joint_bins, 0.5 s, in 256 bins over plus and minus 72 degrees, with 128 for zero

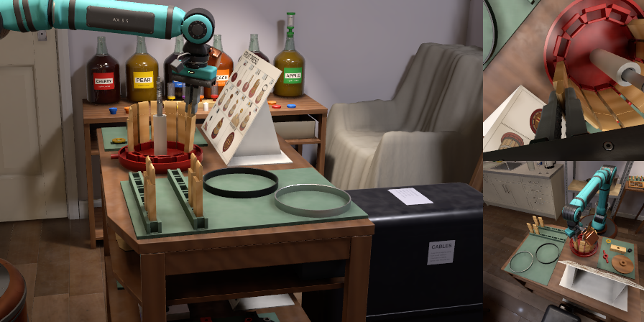R joints 22 15 80 5 90 -72, 748 -254 167, -5 12 -99, -76 64 12, 7. Camera 155 -1996 594, 37 88 -30, 92 -39 1

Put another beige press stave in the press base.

126 125 133 124 120 129 0
